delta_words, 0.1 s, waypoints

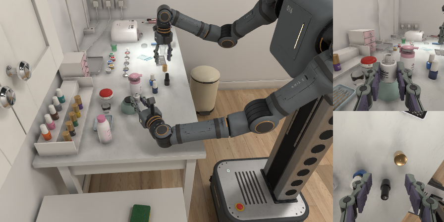R -13 631 1134, -3 100 1, 89 2 45, 56. L -114 629 791, -49 0 87, 87 -1 49, 24. Camera 746, 1 66 75, 100 -1 0

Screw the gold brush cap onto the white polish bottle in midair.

R right 10 down 19 away 32 cw 4 tipright 1 L right 0 tipaway 0 close 24
